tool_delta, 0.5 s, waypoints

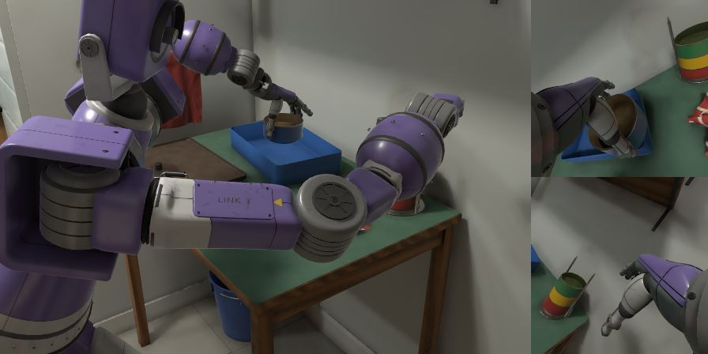R 341 396 1013, 27 82 50, 39 -57 72, 96, tips 15 -12 123, 21 106 124, 4 106 125, -13 107 122. L 45 501 1368, 9 99 8, -75 12 -65, 96, tips 15 12 122, 24 -130 110, 2 -103 127, -14 -101 122. Base. Camera 1461, -1 43 90, 100 2 0

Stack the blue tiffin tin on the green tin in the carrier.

R500500500t500500500r500500500 L621476479501501509500t492480501i500500501m501525499r503522501 B500500500
